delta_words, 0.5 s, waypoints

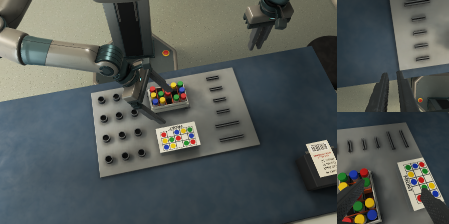R -16 865 429, 59 80 -14, -20 -3 -98, 114. L 289 778 611, 0 100 0, -98 0 -20, 17. Base. Camera 1791, 0 91 42, 100 0 0

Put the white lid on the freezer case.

R right 42 down 31 near 82 tipaway 1 ccw 20 tipleft 7 L right 0 B500500500
